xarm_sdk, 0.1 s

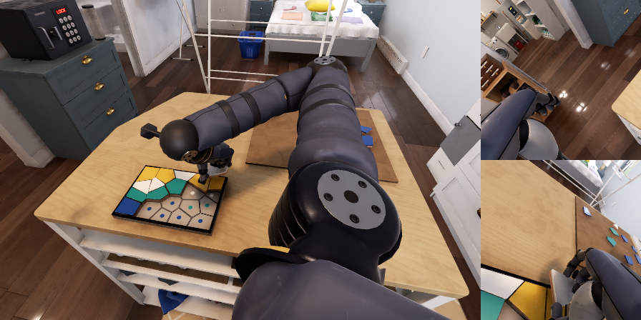R 355 -397 48, 1 -1 -100, 6 -100 1, 26, tips 16 19 107, 16 75 107, 6 45 63, -10 42 56, -22 42 51. L 611 -9 232, 1 0 -100, -100 0 -1, 96, tips 15 12 123, 21 -106 124, 4 -106 125, -13 -107 122, -28 -104 102. Base. Head -61 44. Camera 90 -72 496, 35 -63 -70, -88 -48 0
right.set_servo_cartesian([354.5, -397.2, 48.5, 179.7, -0.4, 3.4])
right.set_gripper_position(233)
right.move_thumb(16.4, 18.9, 106.7)
right.move_index(16.2, 75.3, 107.4)
right.move_middle(6.4, 45.2, 62.5)
right.move_ring(-10.0, 42.2, 56.1)
right.move_little(-21.7, 41.6, 50.7)
left.set_servo_cartesian([610.6, -8.7, 231.9, -179.7, 0.3, -89.8])
left.set_gripper_position(850)
left.move_thumb(15.1, 12.0, 123.1)
left.move_index(21.1, -105.7, 124.2)
left.move_middle(4.0, -106.2, 125.3)
left.move_ring(-12.5, -106.9, 121.5)
left.move_little(-28.1, -104.4, 102.2)
base.move(0.0, 0.0, 0.0)
head.move(-61.1, 44.2)

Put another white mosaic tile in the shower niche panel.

right.set_servo_cartesian([374.7, -351.6, 44.8, 179.8, 0.3, -9.1])
right.set_gripper_position(97)
right.move_thumb(17.1, 26.5, 104.7)
right.move_index(17.2, 67.8, 105.4)
right.move_middle(6.4, 44.3, 63.1)
right.move_ring(-10.4, 41.7, 56.6)
right.move_little(-21.3, 41.6, 50.6)
left.set_servo_cartesian([610.2, -8.5, 232.1, -179.8, 0.2, -89.8])
head.move(-61.0, 44.2)
